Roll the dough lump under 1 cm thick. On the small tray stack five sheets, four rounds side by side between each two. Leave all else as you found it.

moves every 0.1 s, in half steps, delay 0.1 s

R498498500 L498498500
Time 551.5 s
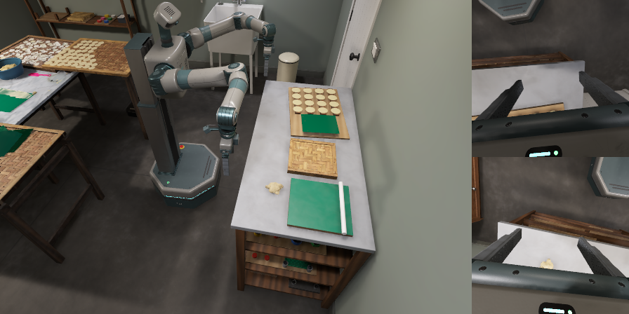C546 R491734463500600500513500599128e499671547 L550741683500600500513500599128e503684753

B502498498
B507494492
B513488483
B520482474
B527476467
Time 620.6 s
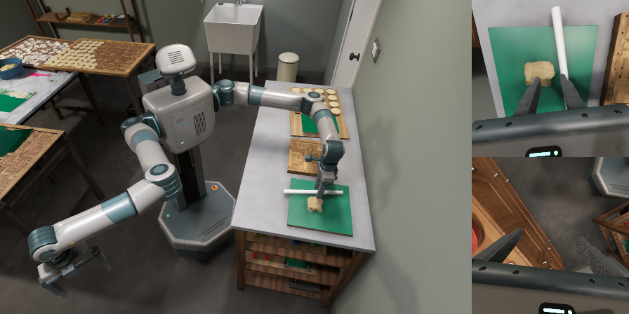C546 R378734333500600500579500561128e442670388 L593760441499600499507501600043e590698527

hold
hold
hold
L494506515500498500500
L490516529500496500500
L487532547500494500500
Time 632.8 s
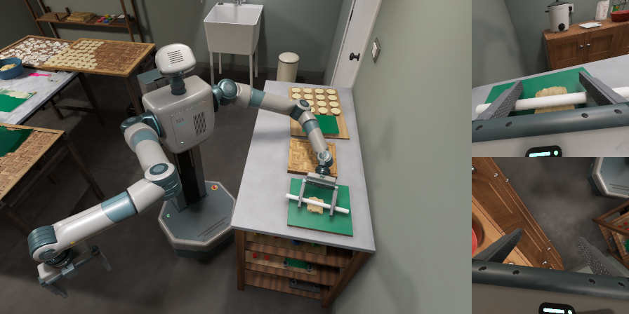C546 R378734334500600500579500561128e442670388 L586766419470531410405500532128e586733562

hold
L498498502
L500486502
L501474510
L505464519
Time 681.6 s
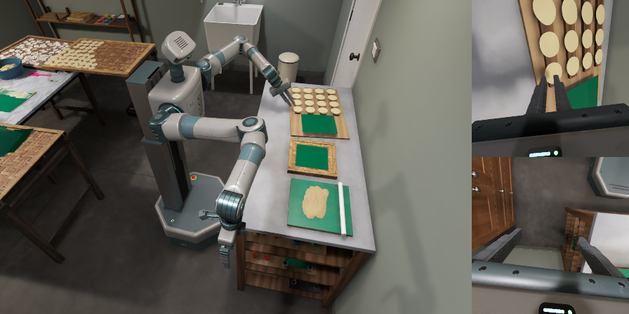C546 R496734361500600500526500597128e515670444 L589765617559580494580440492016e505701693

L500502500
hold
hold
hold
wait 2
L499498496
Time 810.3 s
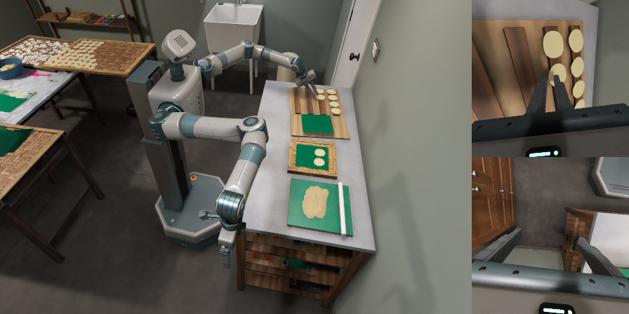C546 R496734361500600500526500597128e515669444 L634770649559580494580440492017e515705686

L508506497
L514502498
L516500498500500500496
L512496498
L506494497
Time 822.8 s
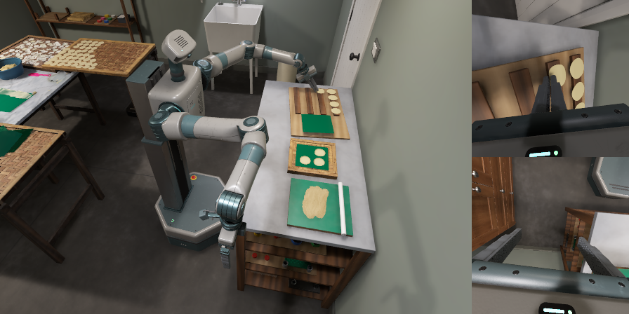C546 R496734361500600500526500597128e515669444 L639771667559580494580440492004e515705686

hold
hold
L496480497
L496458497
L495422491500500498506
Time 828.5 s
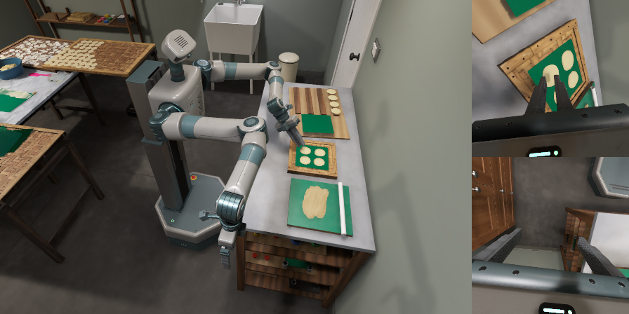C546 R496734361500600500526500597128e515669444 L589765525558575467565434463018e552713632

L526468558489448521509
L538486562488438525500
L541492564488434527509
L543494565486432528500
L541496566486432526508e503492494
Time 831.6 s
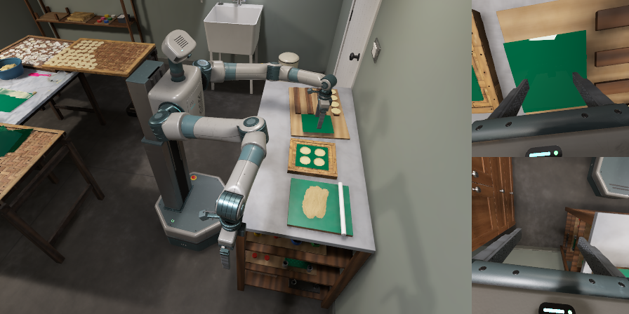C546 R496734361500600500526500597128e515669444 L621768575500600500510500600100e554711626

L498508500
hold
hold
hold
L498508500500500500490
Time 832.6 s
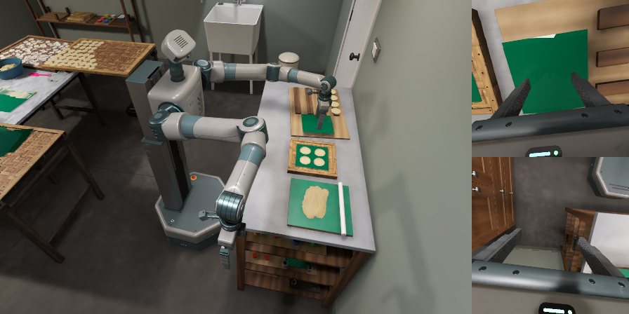C546 R496734361500600500526500597128e515669444 L622769575500600500510500600094e554711626

L498498502500500500490
L498496500500500500490
L498496502500500500490
L496498501500500500490
L496498499500500500490
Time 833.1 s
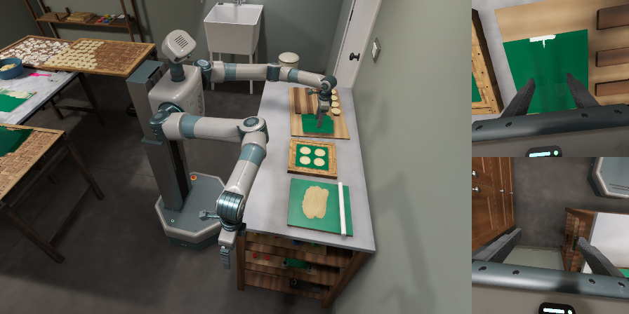C546 R496734361500600500526500597128e515669444 L622768575499600500510500600070e554711626

L498498500500500500490
L498498500500500500490
L498500502500500500490
L498500502500500500490
L498500502500500500490
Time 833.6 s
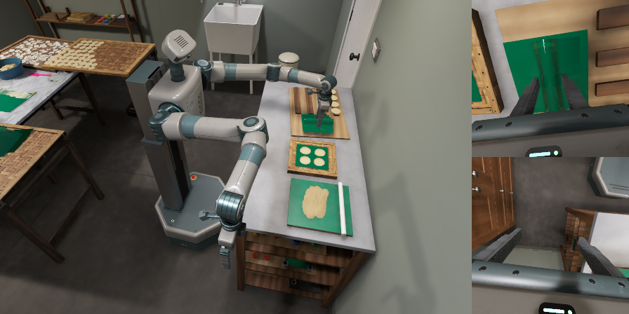C546 R496734361500600500526500597128e515669444 L622768575499600500510500600042e554711626

L498500502500500500490
hold
L498500500500500500497
hold
L498498500498500500504
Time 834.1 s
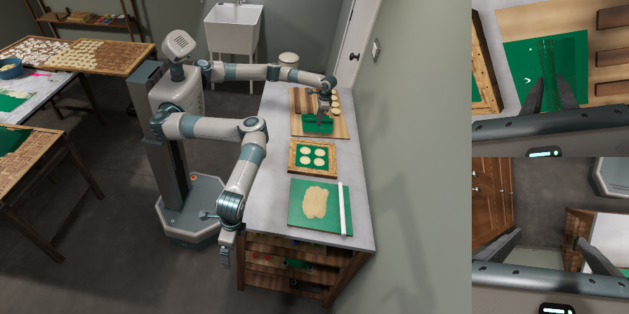C546 R496734361500600500526500597128e515669444 L622768575499600500510500600031e554711626

L498484502
L498466500
L496432497
L494406487
L484408455500502498500
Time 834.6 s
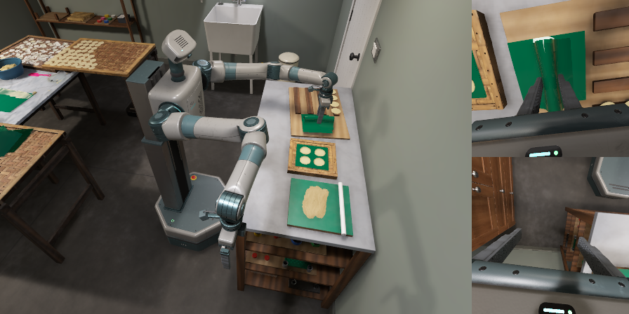C546 R496734361500600500526500597128e515669444 L622760575499600499510501600035e554707626

L471432419502504500500
L463462390502506500500e514482429
L461482375500506500500e515488419
L457492371500506500500
L456496369500506500500
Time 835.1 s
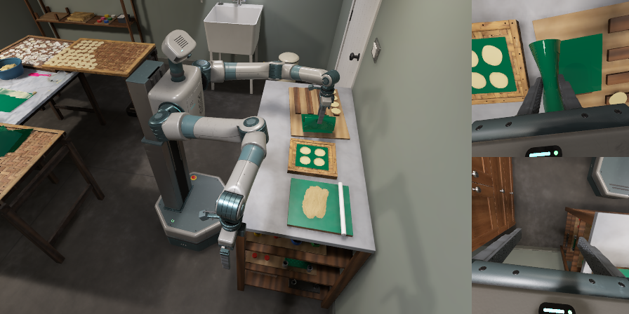C546 R496734361500600500526500597128e515669444 L615751554500600500513500599035e557703613

L456496369500506500500
L458496369500506500500
L458498369498506500500
L458498369498506500500
L459506377
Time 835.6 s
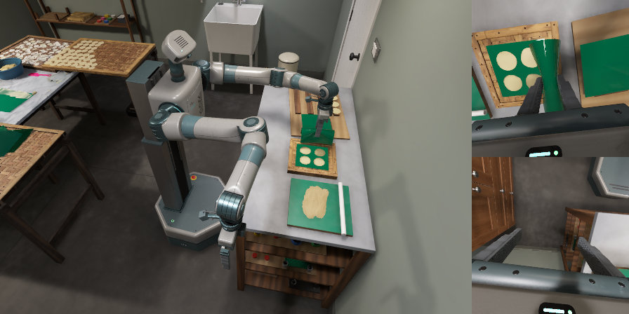C546 R496734361500600500526500597128e515669444 L606751526499600500517500598035e558703593

L463514390500504500500e487498403
L472526423e490504428
L484532455
L494528485498502500500
hold
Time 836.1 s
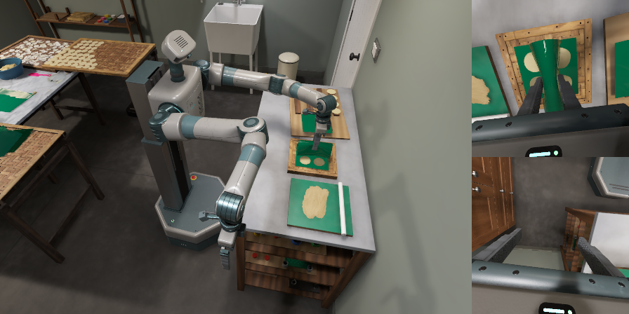C546 R496734361500600500526500597128e515669444 L601755510499600501519499598035e556704581

L497504504
hold
hold
L498498502
L498502502
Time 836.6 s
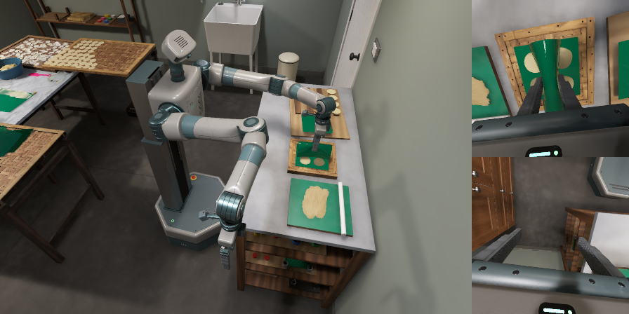C546 R496734361500600500526500597128e515669444 L601757510499600500520500598035e556705581

L500510502
L498516502500500500503
L497518504
L497518504500500500513
L497516504
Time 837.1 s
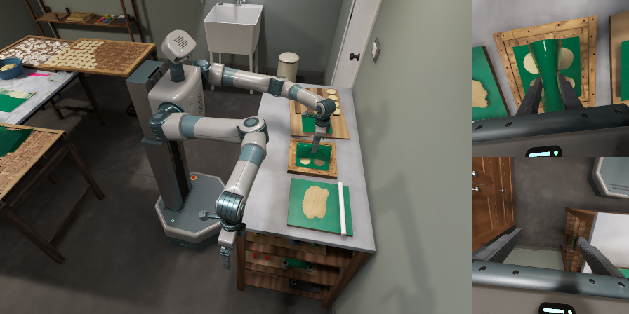C546 R496734361500600500526500597128e515669444 L601760510499600500520500598050e556707581

L497514504500500498514
L498514502
L498512502500500500518
L498510502
L497504504500500500518
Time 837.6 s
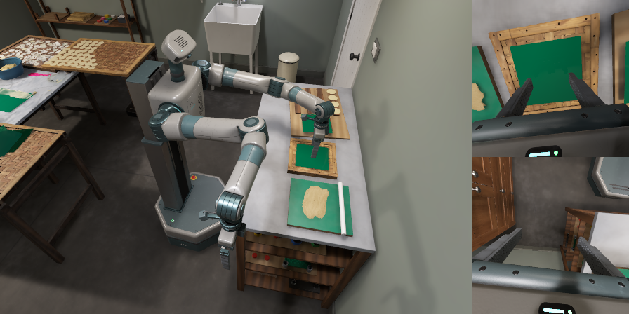C546 R496734361500600500526500597128e515669444 L601763510499600500520500598082e555708581

L499498504
L499494504
hold
hold
hold
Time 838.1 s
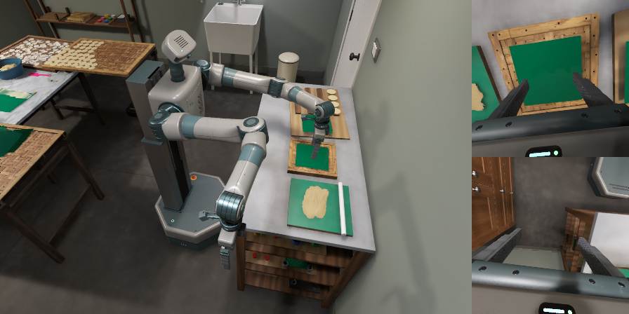C546 R496734361500600500526500597128e515669444 L602763510500600500520500598100e555709581

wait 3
L497498504
hold
hold
L497482506
L500468514500502500493
L513462538503512494500
L527468566508526489491
L541482597510538485500
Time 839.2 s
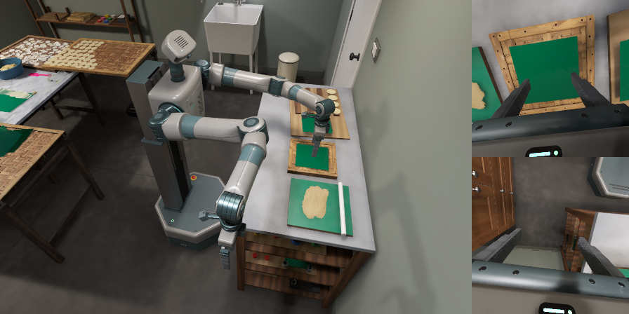C546 R496734361500600500526500597128e515669444 L603759513501600501523499597085e556706585

L548494618513546482491e510488590
L552502631515550482500
L556504633515550480491
L556504633515550480500
L556504631515550480492
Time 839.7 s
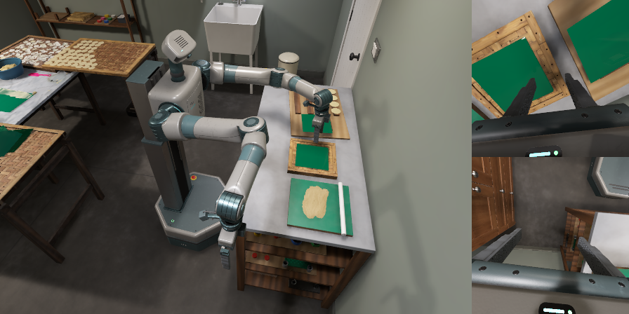C546 R496734361500600500526500597128e515669444 L612758535514599507550486586066e558705601

L554504631517552480500
L555504629517552480491e483494605
L555504629515552480500
L557502627515550480491
L557502627515550478500
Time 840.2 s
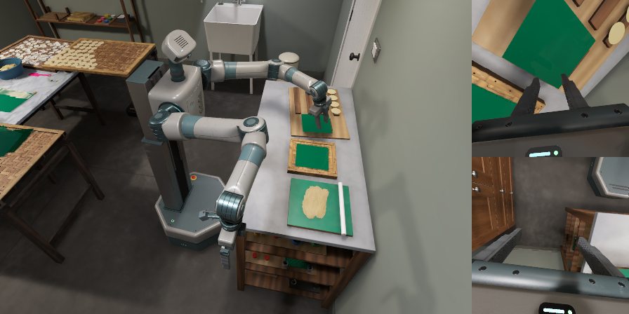C546 R496734361500600500526500597128e515669444 L626759564533594509576468557041e554704630

L555502627515550478491
L555502627515552478500
L553502627515552480492
L553502625515552480500e453500590
L554504621515550480493
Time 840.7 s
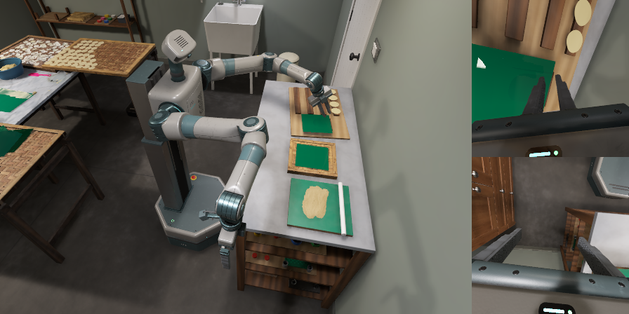C546 R496734361500600500526500597128e515669444 L638760590549587503584451522023e544705652

L551508610515546480500
L548516593513540482500
L536526564508528487500
L527530536
L514524514
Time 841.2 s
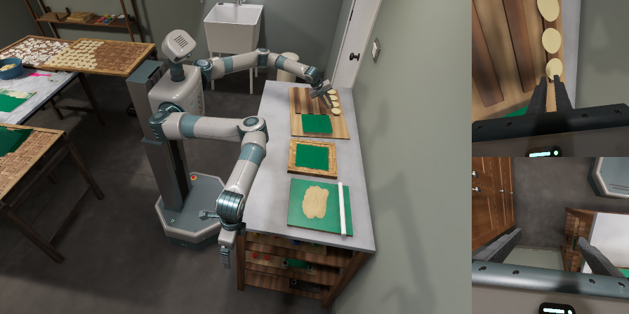C546 R496734361500600500526500597128e515669444 L648763609559581495581441495016e538706662

hold
hold
hold
hold
hold
L498498498
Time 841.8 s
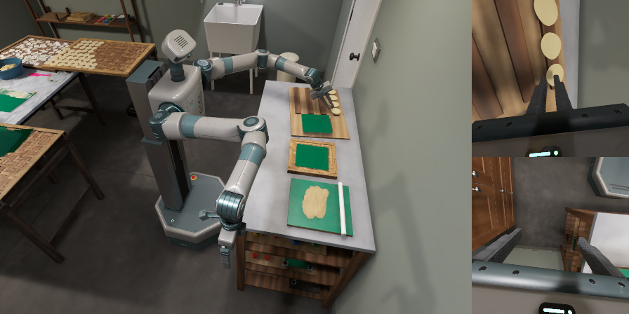C546 R496734361500600500526500597128e515669444 L650766611560580494580440493016e538708662

L499498496
hold
L496496497
hold
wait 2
L500512500
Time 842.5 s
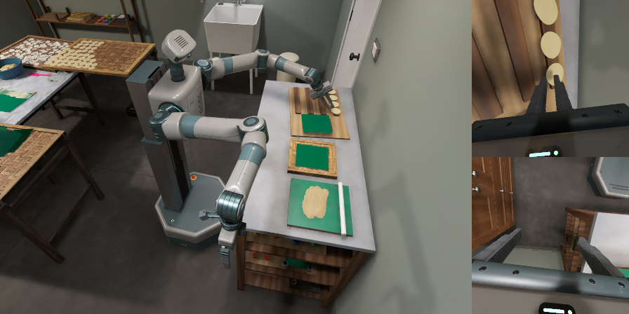C546 R496734361500600500526500597128e515669444 L650766610560580494580440493016e538708662

L500528500
L502534500
L502528500
L504516499
L508506499
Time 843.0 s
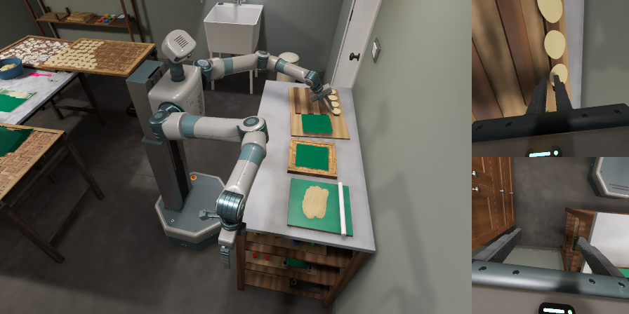C546 R496734361500600500526500597128e515669444 L650772610560580494580440493016e538711660

L512502498
L516498498500500500496
L512496498
L506494499
L502490498
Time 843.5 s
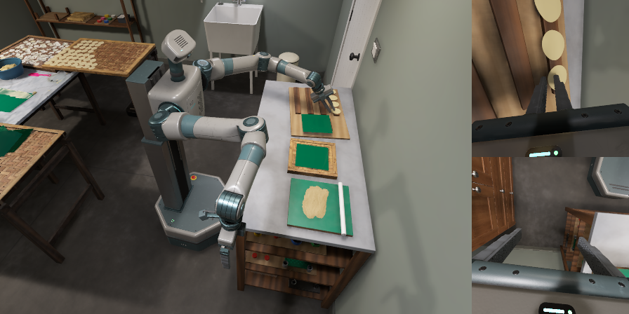C546 R496734361500600500526500597128e515669444 L653772610559580494580440493016e540711658

L500488500
L498488500
L496492499500500498497
hold
L498496500500500500497
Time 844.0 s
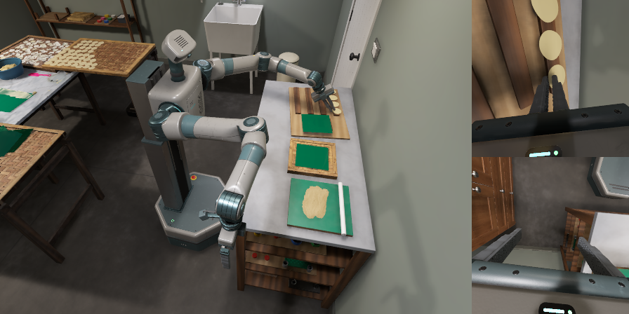C546 R496734361500600500526500597128e515669444 L653771610560580494580440493008e540711658

hold
L498498500500500500497
hold
hold
L496480499500500500506
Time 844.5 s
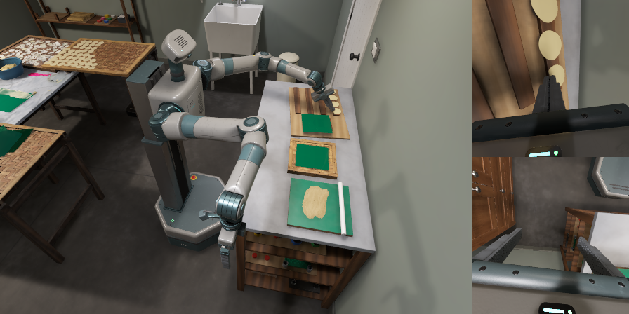C546 R496734361500600500526500597128e515669444 L653771610560580494579440492002e540711658

L496460499
L495422491e509464495
L491398479500502500500e511452493
L482406443500506500500
L469434405500512498500
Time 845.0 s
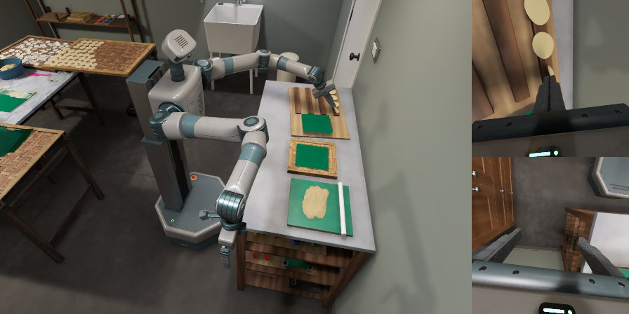C546 R496734361500600500526500597128e515669444 L653759608560580494579440492002e540704659

L461466375500514498500
L459484363500516498500
L457494359498516498500
L455496356498516498500e530506444
L455498356499516496500e531506440
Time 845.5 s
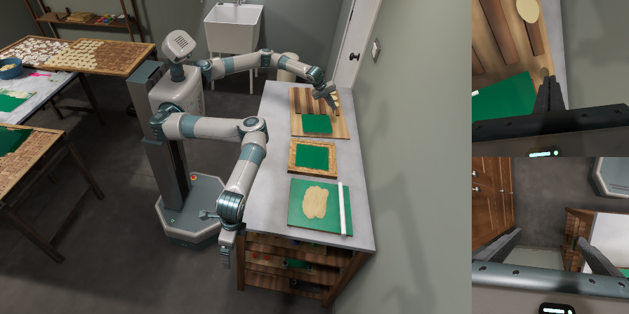C546 R496734361500600500526500597128e515669444 L646753586560579489578439485002e544703653

L455496356499516496500e531502436
L453498356498516498500
L455498356498516498500
L455496356498516498500
L455496358498516498500
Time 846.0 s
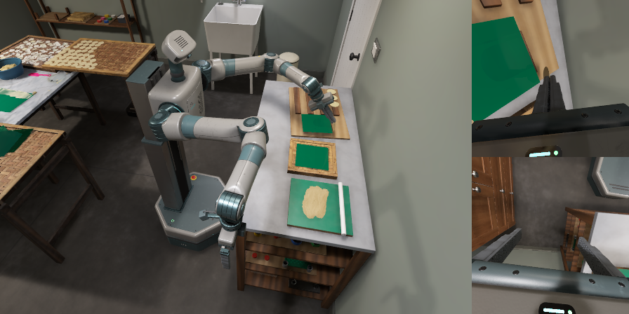C546 R496734361500600500526500597128e515669444 L637753556560578481574437477002e550704640

L455496358499516496500
L453498358499516496500e525502407
L453498356499516496500
L453496356498516498500
L455498358498516498500
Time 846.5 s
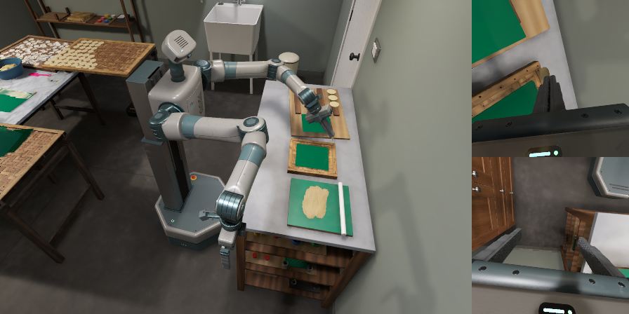C546 R496734361500600500526500597128e515669444 L627752523559576473569435469002e556705618

L455500362499516496500
L454512379499514496500
L449528402498512498500
L444540450
L438548493
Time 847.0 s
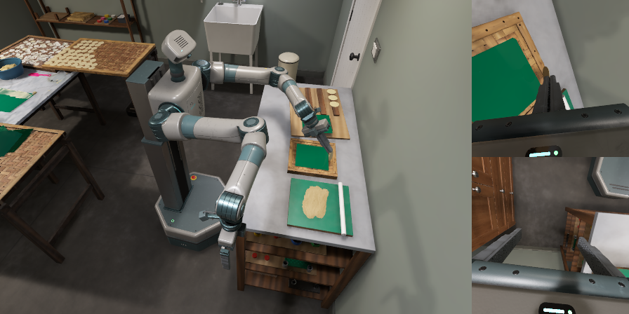C546 R496734361500600500526500597128e515669444 L618755497558575467565434462002e557709602

L440548524
L445548533e493532535
L455544530e494526529
L465540521e495520520
L478526513e496516512
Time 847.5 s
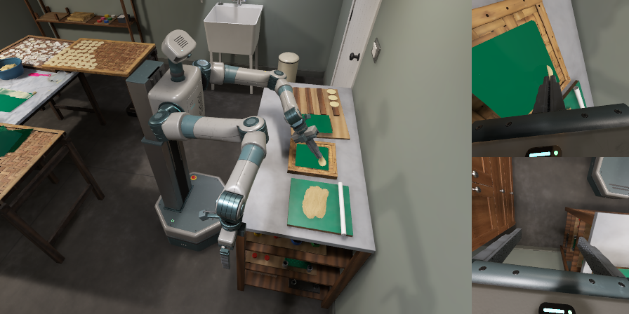C546 R496734361500600500526500597128e515669444 L607764500557574466564433462002e556714607

L489512507500500500512
hold
hold
hold
hold
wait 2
